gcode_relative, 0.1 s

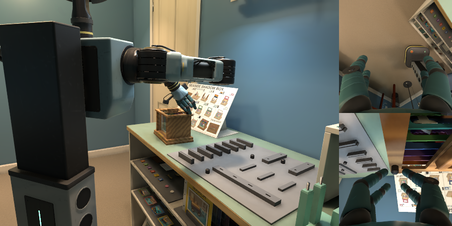R 507 -243 993, 41 -46 -79, 75 67 0, 28, tips 19 -22 131, 19 21 131, -19 19 131, -19 -19 131. L 385 422 1132, 0 0 -100, 0 -100 0, 112, tips 19 66 131, 19 -66 131, -19 -66 131, -19 66 131. Base. Camera -537 -507 1203, 92 33 -21, 34 -94 2

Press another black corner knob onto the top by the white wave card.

T1 G91 G1 X-0.4 Y-0.5 Z2.5 A0.0 B0.0 C0.0 S25.8
